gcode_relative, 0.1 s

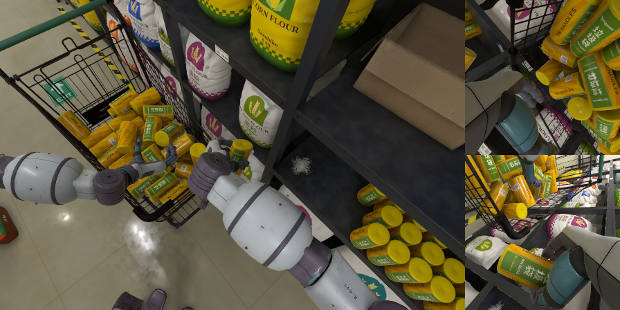R 682 -94 965, 57 -48 -67, 45 86 -24, 53, tips 22 22 153, 30 95 154, 6 95 154. L 627 225 870, 83 52 -22, -38 79 48, 90, tips 21 -3 153, 30 -113 154, 6 -113 154. Base. Camera 349 -226 1675, 42 19 -89, 44 -90 2

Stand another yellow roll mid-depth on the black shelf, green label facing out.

T1 G91 G1 X-2.1 Y-26.8 Z-10.8 A-0.7 B-2.4 C-2.1 S38.3
T2 G91 G1 X7.4 Y10.1 Z-6.9 A-4.5 B4.0 C1.6 S90.9
